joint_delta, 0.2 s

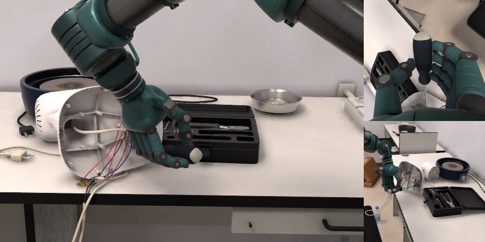R joints -62 54 79 58 62 -116, 427 401 104, 15 -56 -81, -58 62 -53, 24, tips 0 -23 145, 35 19 146, 12 20 146, -12 18 146, -35 16 146. Camera -571 403 510, 94 -1 -33, 0 -100 2

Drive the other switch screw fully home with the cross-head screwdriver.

R506496501483503507486t500528487i500487496m500486495r500490497l500488495
